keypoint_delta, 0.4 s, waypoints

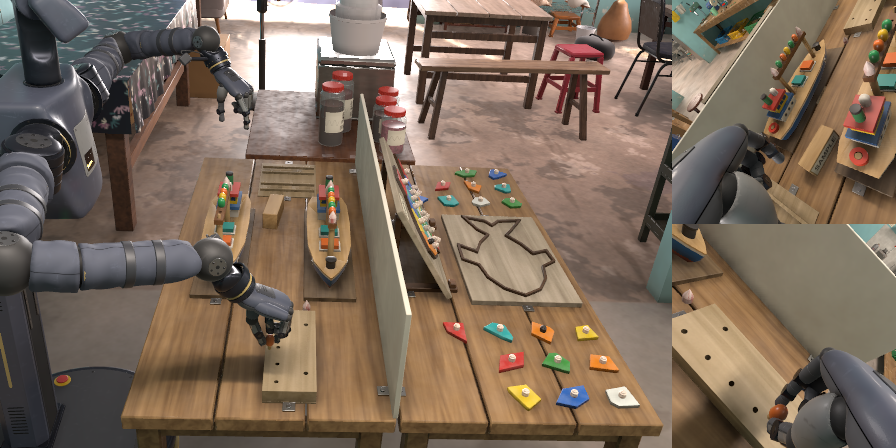R -77 815 1026, 0 100 0, 96 0 29, 3, tips 15 34 124, 16 60 126, 6 44 68, -10 40 60, -21 40 54. L -235 672 1760, 0 100 0, -84 0 55, 47, tips 15 -4 124, 15 -89 125, 7 -43 74, -10 -40 66, -21 -39 59. Camera 914, 3 48 88, 100 -6 0

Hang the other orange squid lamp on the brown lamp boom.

R466468587505499501497499499t502517494i502483494m500500496r500501497l500501497 L500500500504500498496500503t500500500i500500500m500500500r500499499l500500500
